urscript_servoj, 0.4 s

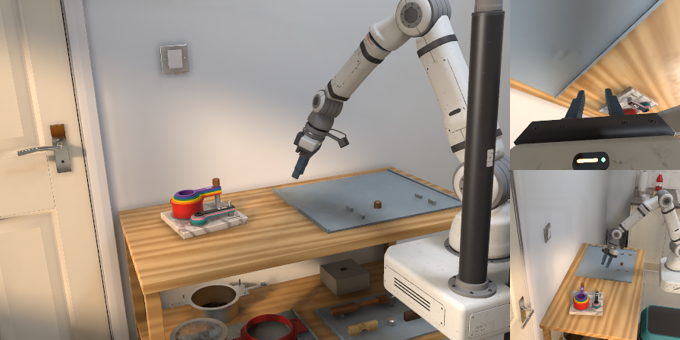R joints -21 20 114 25 27 -49, 554 234 126, 27 31 -91, -75 66 0, 38. Torso joints 404. Base. Camera -833 854 571, 91 -32 -27, -34 -94 -6
servoj([-0.3641, 0.3438, 1.9901, 0.4427, 0.4665, -0.8483])
rq_move(168)
set_torso([0.404])
set_base([0.000, 0.000, 0.0000])

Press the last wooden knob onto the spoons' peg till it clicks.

servoj([-0.1777, 0.2412, 2.1841, 0.6218, 0.4871, -1.2670])
set_base([0.000, 0.000, 0.0002])
